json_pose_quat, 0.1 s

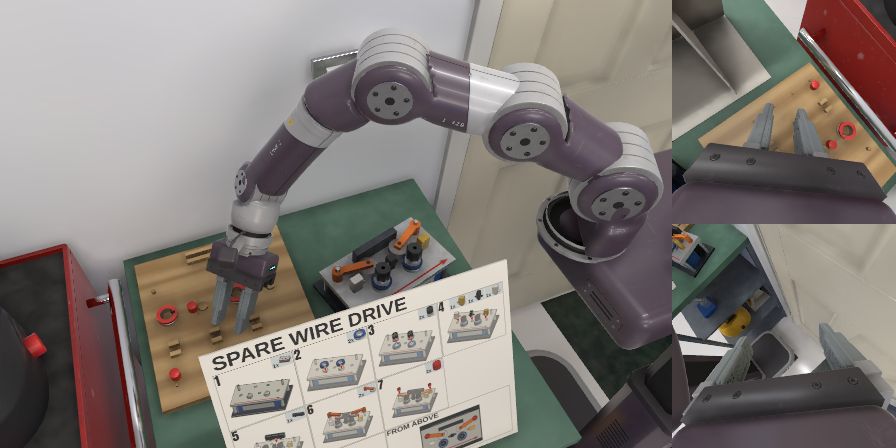R 271 -234 189, 32 59 -74, 82 -56 -9, 94. L 183 702 101, -44 43 -79, 72 70 -2, 31. Base. Camera -293 706 884, 59 -23 -77, -36 -93 0
{"right": {"position": [0.271, -0.234, 0.189], "rotation": [0.204, -0.833, -0.421, -0.296], "gripper": 0.094}, "left": {"position": [0.183, 0.702, 0.101], "rotation": [0.304, -0.370, -0.870, -0.120], "gripper": 0.031}, "base": [0.000, 0.000, 0.000]}

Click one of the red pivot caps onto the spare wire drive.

{"right": {"position": [0.271, -0.233, 0.188]}, "left": {"position": [0.231, 0.741, 0.090], "rotation": [0.315, -0.498, -0.783, -0.198]}}
